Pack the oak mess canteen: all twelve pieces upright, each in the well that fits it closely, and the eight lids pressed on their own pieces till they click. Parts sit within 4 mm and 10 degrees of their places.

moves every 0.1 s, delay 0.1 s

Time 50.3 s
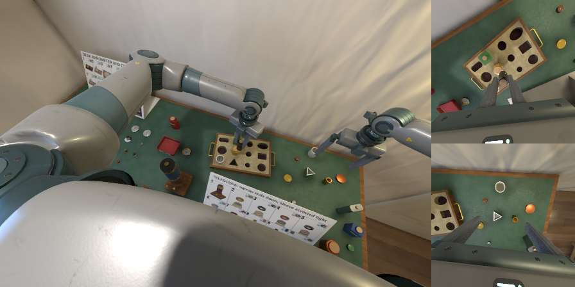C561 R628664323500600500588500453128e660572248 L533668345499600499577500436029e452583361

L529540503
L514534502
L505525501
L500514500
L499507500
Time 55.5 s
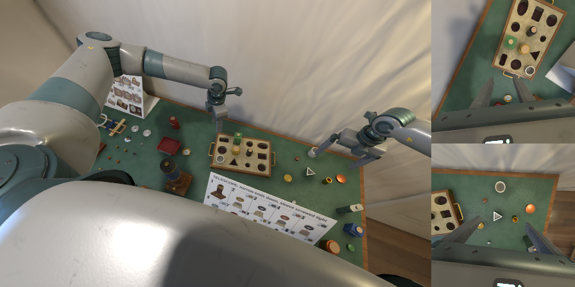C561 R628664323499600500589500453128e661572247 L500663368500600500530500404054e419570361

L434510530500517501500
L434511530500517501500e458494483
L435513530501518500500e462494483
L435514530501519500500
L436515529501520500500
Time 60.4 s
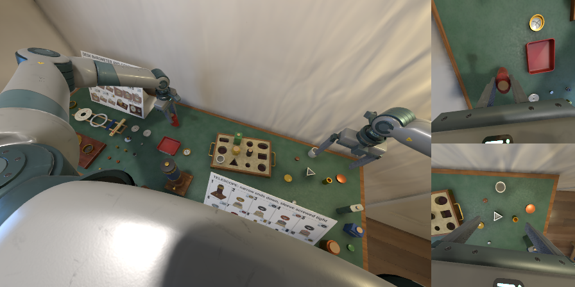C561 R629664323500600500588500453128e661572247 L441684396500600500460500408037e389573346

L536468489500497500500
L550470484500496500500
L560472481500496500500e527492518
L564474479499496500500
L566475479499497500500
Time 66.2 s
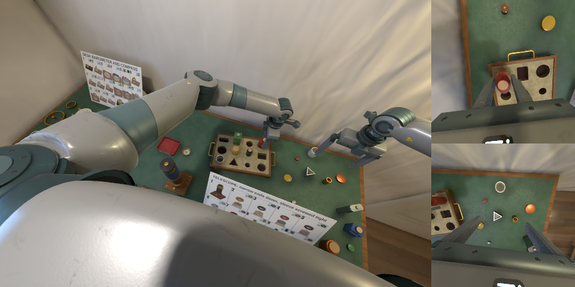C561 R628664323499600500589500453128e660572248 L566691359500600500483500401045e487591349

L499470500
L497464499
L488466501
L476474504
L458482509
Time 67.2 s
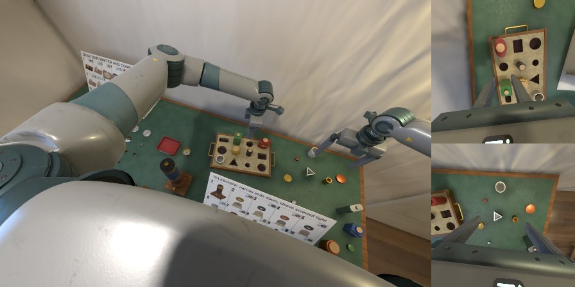C561 R628664323499600500589500453128e660572247 L542674365500600501483501401045e463579361

L429491515
R500499499 L429491515
R502503496 L429491515e437488498
R506509490 L429490515e438486495
R514519481 L429491514e438485492
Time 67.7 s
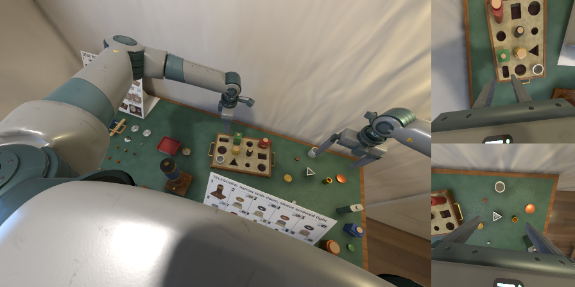C561 R629664323499600500589501453128e661572247 L516671371500600500483500401045e435574363

R521529473 L429491514e440486489
R525539469 L430491514e441487486
R523546471500500500460 L430490515e443488483
R517547478500500500460 L430491515e446488481
R510543487500500500460 L431491515e448488479
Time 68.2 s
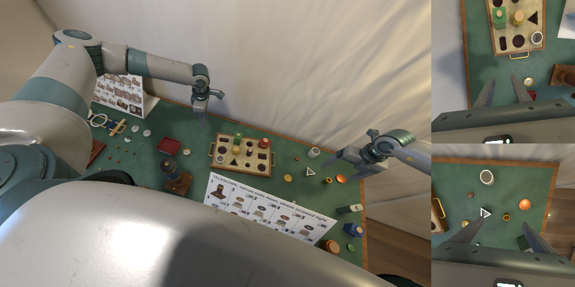C561 R638679312499600500588500453096e662575239 L484667378500600500483500401045e410568358

R504533493500500500460 L437492513e456489480
R501523497500500499470 L446493511
R500512499 L460494508
R500507499 L473495505
L485497503
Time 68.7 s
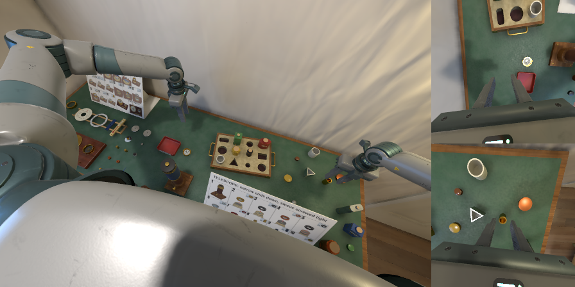C561 R640691310500600499588500453041e661581239 L462664383500600500483500401045e391564350

L493498501
hold
hold
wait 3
L501499499
hold
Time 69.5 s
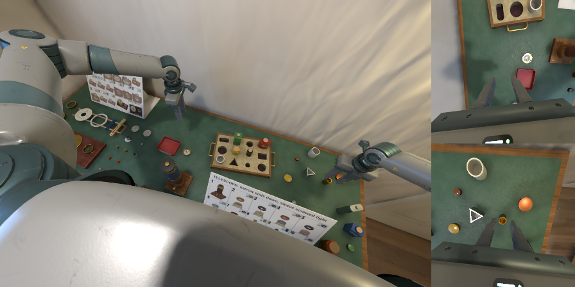C561 R640691310500600499588500453041e660581239 L459664384500600500483500401045e389563348

hold
hold
R499504499
R499510500
R498517500
R499519500
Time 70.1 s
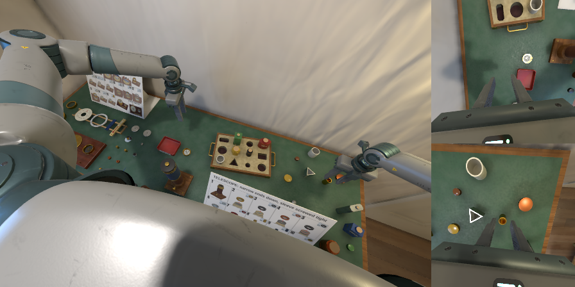C561 R640693310500600499588500453041e660582240 L459664384500600500483500401045e389563348

R500517499
R500512499
R500507499
R499503499
hold
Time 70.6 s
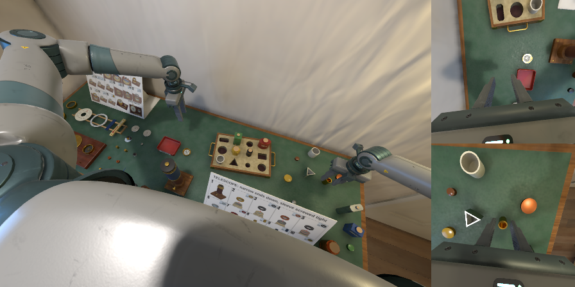C561 R639699310500600499588500453041e659585242 L459664384500600500483500401045e389563348

R499499499500500500460
hold
hold
hold
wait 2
R500491499
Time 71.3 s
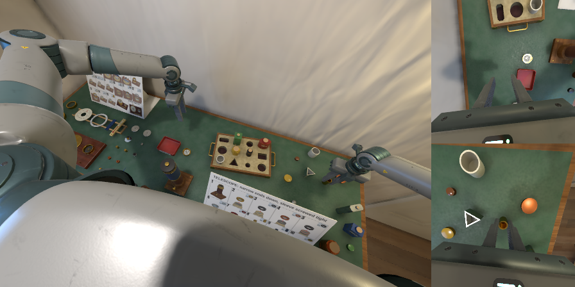C561 R639699310500600499588500453024e659585242 L459664384500600500483500401045e389563348

R499481499
R494464501
R487451502
R472447505
R457451508
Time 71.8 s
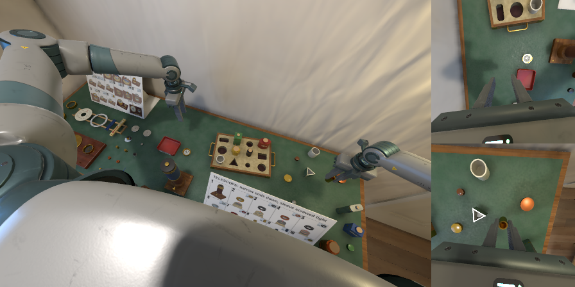C561 R637688311500600500588500453024e660581240 L459664384500600500483500401045e389563348

R443462511 L499500499
R436472513
R431482514e487507540
R429489514e483511544
R428495514e479514548
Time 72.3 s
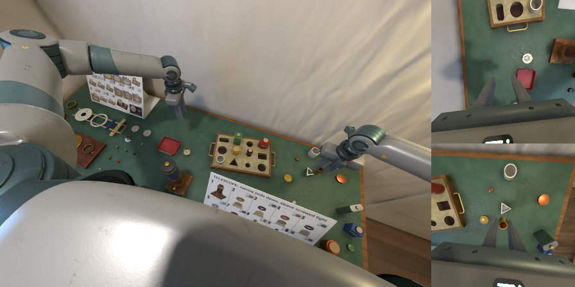C561 R616675315500600499588500453024e659579248 L459664384500600500483500401045e389563348

R427499514
R427502514
R427505515
R428508514
R428510514501500501500
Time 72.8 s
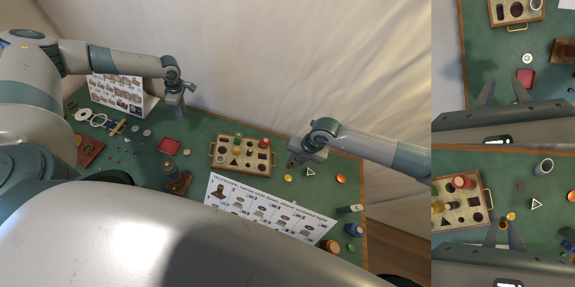C561 R583675322500600499588500453024e648586268 L459664383500600500483500401045e389563348

R429511514
R430513514
R433514513
R439516511
R453517509
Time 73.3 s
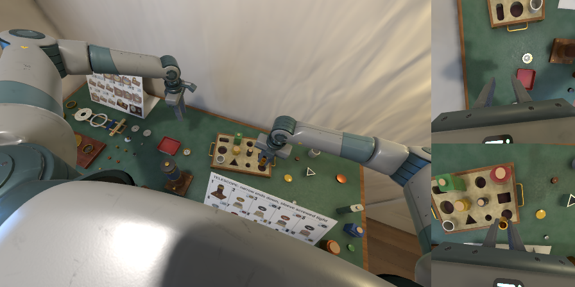C561 R555681328499600499588500453024e630596286 L459664383500600500483500401045e389563348

R468519506
R483519502
R493517500
R498512499
R500507499
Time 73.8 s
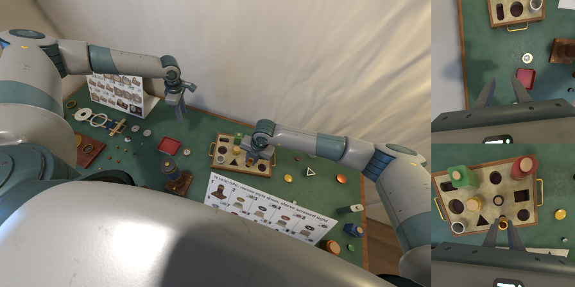C561 R544688330499600500588500453024e618603292 L460664383500600500483500401045e389563348

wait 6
R501499498
hold
hold
R500502499
R500504499
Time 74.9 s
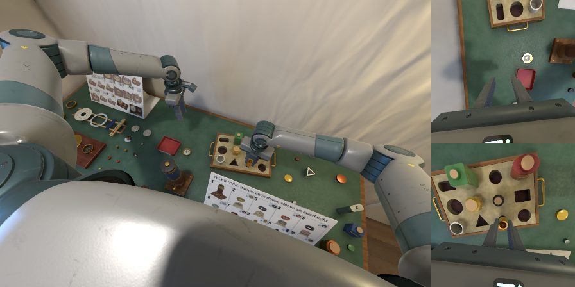C561 R544690330499600500588501453024e618604291 L460664383500600500483500401045e389563348

R500506499
R500507499
R500507499
R500507499
R500506499
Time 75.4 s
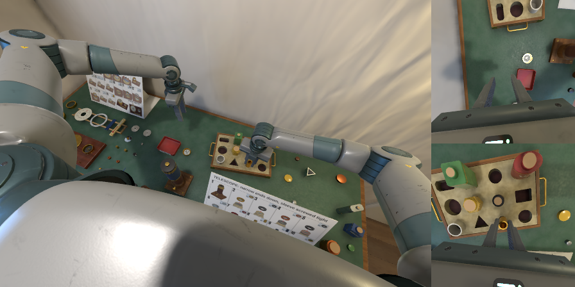C561 R544692330499600500588501453024e617605291 L460664383500600500483500401045e389563348

R501506498
hold
hold
hold
hold
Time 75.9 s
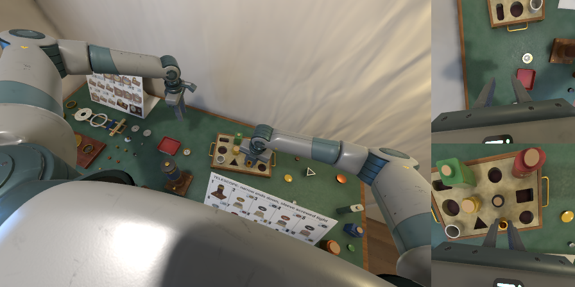C561 R544694330499600500588501453024e617606290 L460664383500600500483500401045e389563348

R501503499
R501507499500500499510
R501507499500500499508
R500503499
R500500499
hold
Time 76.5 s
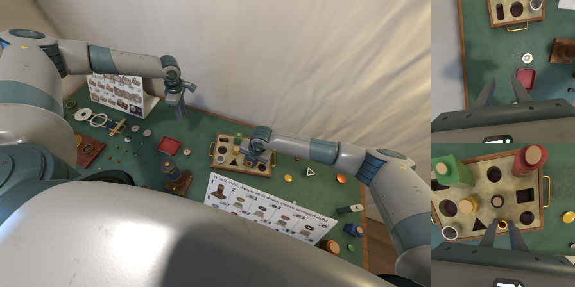C561 R544697330500600500588500453032e616607290 L460664383500600500483500401045e389563348

hold
R500492499
R501485499
R502476499
R506472497
R518472495
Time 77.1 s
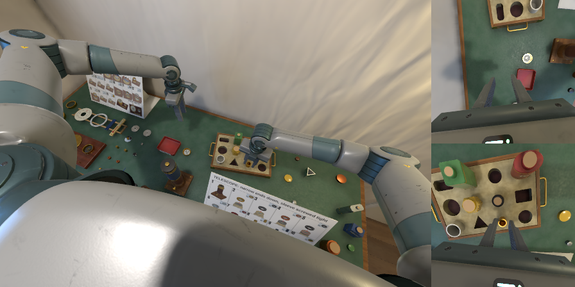C561 R544692330500600500588500453032e617605291 L460664383500600500483500401045e389563348

R534474492
R548477487
R558477484
R561477480
R562477476
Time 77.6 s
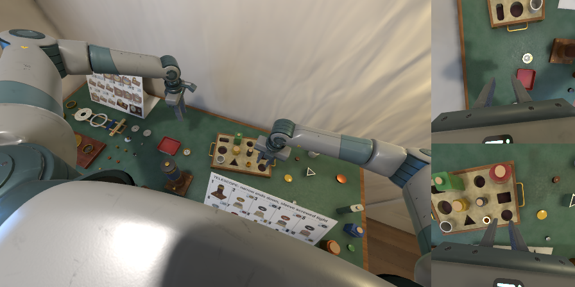C561 R560681326500600500588500453032e630597285 L460664383500600500483500401045e389563348

R560477473499500500500
R559477470
R557478466
R555479463500500500534
R552480458
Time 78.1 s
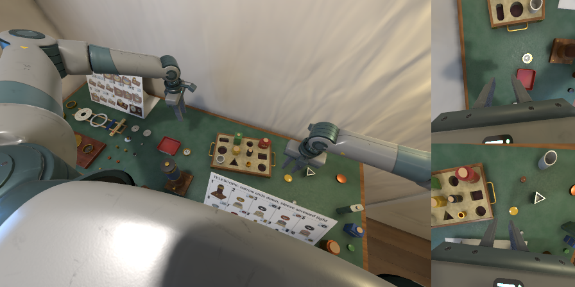C561 R584672315500600500588500453032e649587267 L459664383500600500483500401045e389563348

R549481454
R546482449
R542484446
R537487442499500500500
R533489439
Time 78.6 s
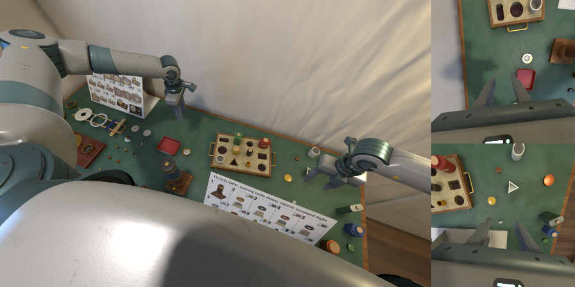C561 R604665296499600501588501453066e662576240 L459664384500600500483500401045e389563348

R529492437
R524495435
R519499433
R515504432
R511510433
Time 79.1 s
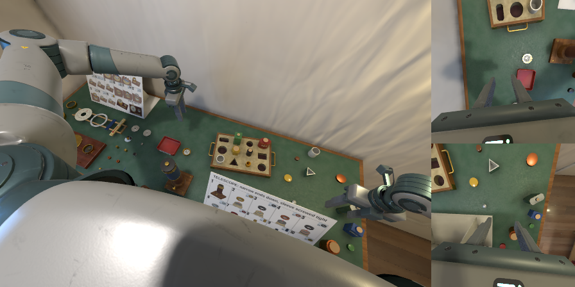C561 R614663273499600500589501453066e666566211 L459664384500600500483500401045e389563349

R508518434
R504528441
R502537449
R500542463
R500542476
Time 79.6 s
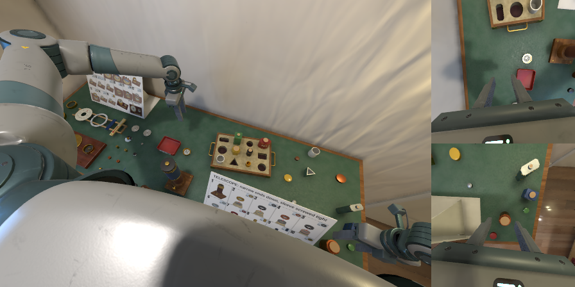C560 R618673246499600500588500453066e663559192 L459664384500600500483500401045e389563349

R499534488
R500524495
R499514499
R499507499
hold
